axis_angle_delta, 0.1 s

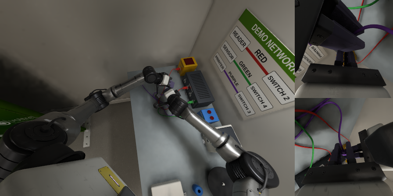R 536 150 108, 52 61 -60, -1 70 71, 15. L 585 159 119, 51 -61 -61, 0 71 -71, 7. Base. Head 40 65. Camera 207 39 708, 32 27 -91, 64 -77 0

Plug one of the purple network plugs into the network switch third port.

right position: 0.0 0.0 0.0; rotation: -0.24 0.62 -0.75 0.2; gripper: 0.0
left position: 0.0 0.0 0.0; gripper: 2.5
base: 0.0 0.0 0.0
head: -0.1 0.0
